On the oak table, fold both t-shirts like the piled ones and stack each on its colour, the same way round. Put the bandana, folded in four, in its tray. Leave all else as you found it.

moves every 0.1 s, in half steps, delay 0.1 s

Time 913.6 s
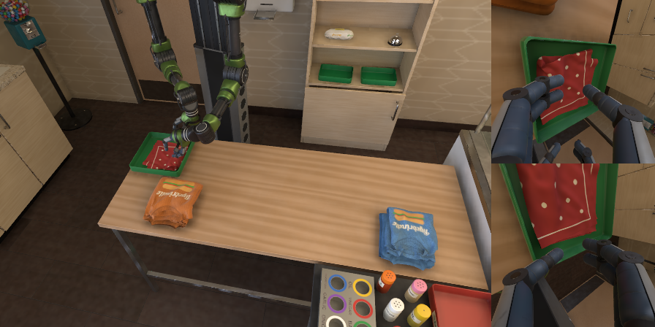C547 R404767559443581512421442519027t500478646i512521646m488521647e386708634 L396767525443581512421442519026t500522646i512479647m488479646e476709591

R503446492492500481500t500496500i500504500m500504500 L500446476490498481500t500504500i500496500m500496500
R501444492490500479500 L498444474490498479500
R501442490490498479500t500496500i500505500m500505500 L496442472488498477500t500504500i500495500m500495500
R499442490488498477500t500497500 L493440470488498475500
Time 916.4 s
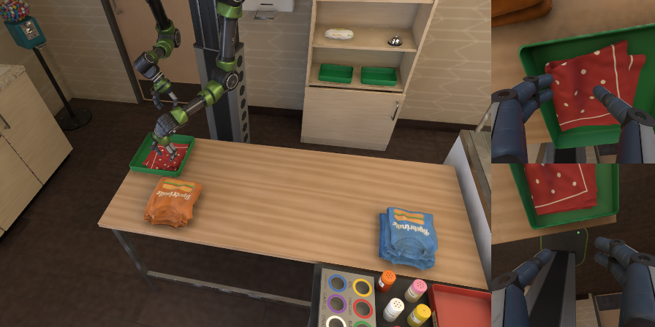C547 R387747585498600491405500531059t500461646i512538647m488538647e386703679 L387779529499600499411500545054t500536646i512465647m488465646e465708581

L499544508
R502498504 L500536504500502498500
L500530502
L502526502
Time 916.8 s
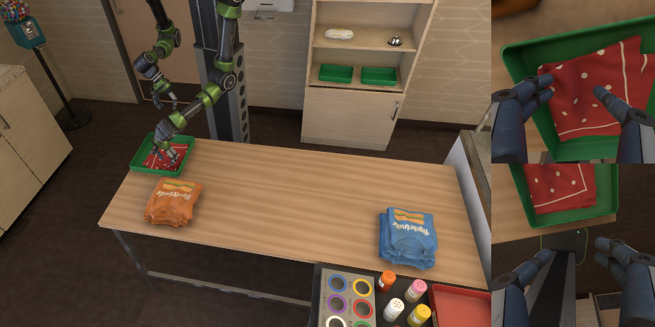C547 R386747585498600492405501531059t500461646i512538647m488538647e386703680 L386786530502600499412502547054t500536646i512465647m488465646e462707579

L502522502
L502518502
L502514502
L500510500
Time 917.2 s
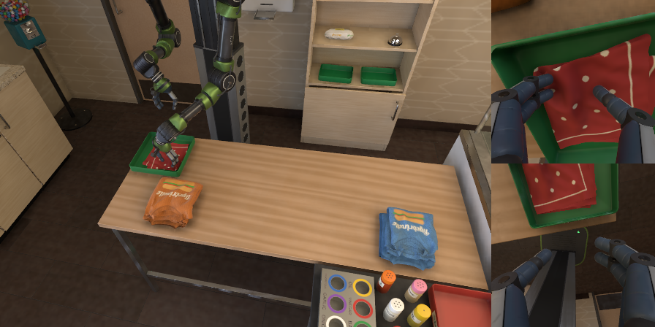C547 R386747585498600492405501531059t500461646i512538647m488538647e386703680 L386790530502600499412502547054t500536646i512465647m488465646e461707578

hold
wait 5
L502500502
L502502502
L502504502
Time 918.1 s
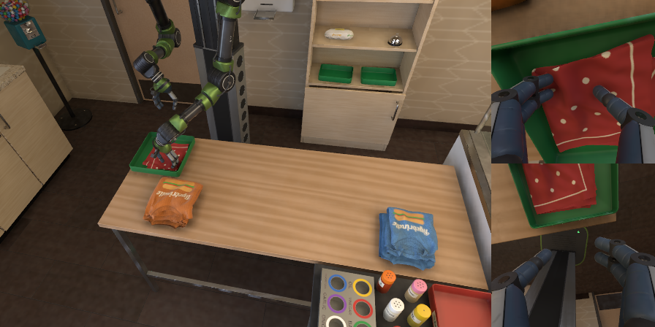C547 R386747585498600492405501531059t500461646i512538647m488538647e386703680 L386791530502600499412502547054t500536646i512465647m488465646e460706577

L502504502
hold
Lm500499500
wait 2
Lt500501500
L502502502500500498500t500502500i500499500m500499501
L500502502
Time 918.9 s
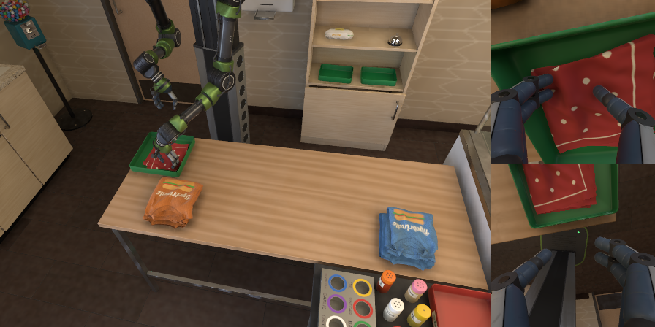C547 R386747585498600492405501531059t500461646i512538647m488538647e386703680 L386792530502600499412502547055t500537646i512465647m488464646e460706577

Lt500504500i500497500m500497501
L498502502m500497500
L498502502t500506500i500496500m500495500
L496502504t500506500m500494499
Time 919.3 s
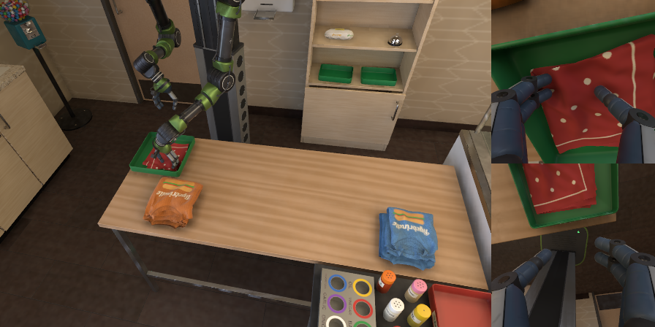C547 R387747585498600492405501531059t500461646i512538647m488538647e386703680 L386792530502600499412503547059t500539645i512463647m488462647e460706577

L496502504t500507500i500496500m500493499
L497502506t500507500i500496500m500493500
L497502506t500508500i500495500m500493500
L495502507t500507500m500494500
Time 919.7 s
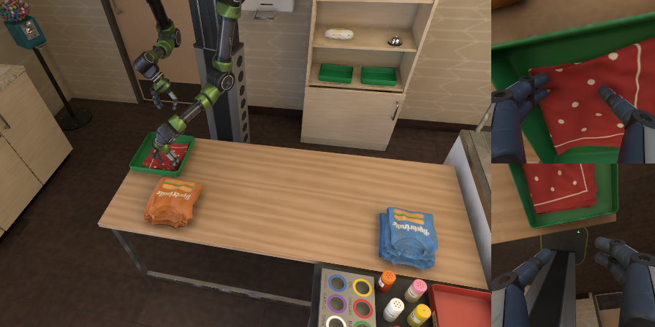C547 R386747585498600492405501531059t500461646i512538647m488538647e386703680 L385792530502600499412503547070t500545645i512459647m488456646e460706577

Lt500507500i500496500m500493500
L497502506t500506500
L496500504t500506500i500497500m500494500
hold
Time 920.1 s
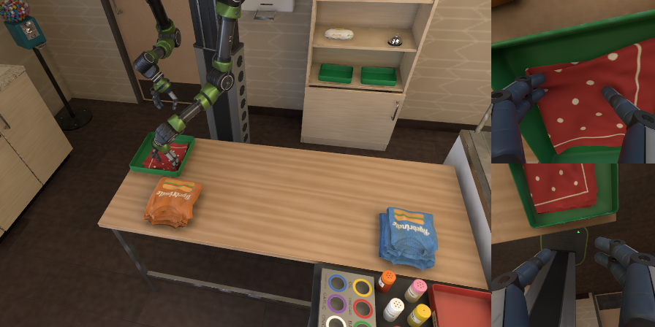C547 R386747585498600492405501531059t500461646i512538647m488538647e386703680 L384792531502600499412503547078t500549645i512455647m488453647e459706577

L498502504t500504500
Lt500502500i500501500m500498500
Lt500493500i500505500m500504500
Lt500486500i500510500m500510500
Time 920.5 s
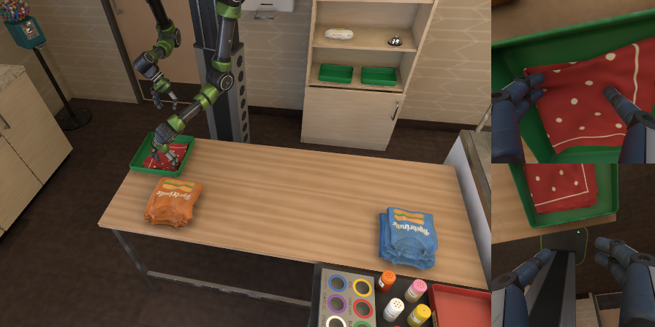C547 R386747585498600492405501531059t500461646i512538647m488538647e386703680 L384792531502600499412503547081t500551646i512454647m488451647e459706577

Lt500481498i500513499m500515499
Lt500486499m500511499
Lt500490499i500508499m500509499
Li500506500m500506500
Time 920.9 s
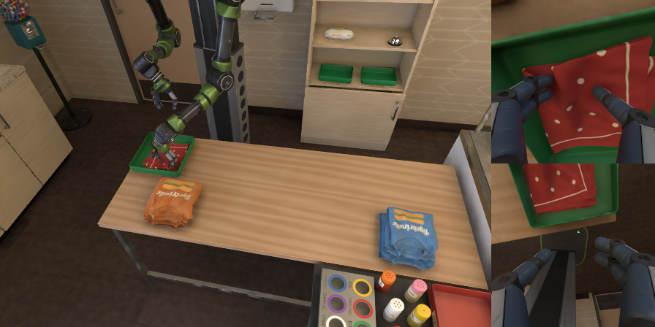C547 R386747585498600492405501531059t500461646i512538647m488538647e386703680 L384792531502600499412502547051t500534644i512467646m488466646e459706577

hold
Lt500498501
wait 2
L502496502t500499500
L502488502
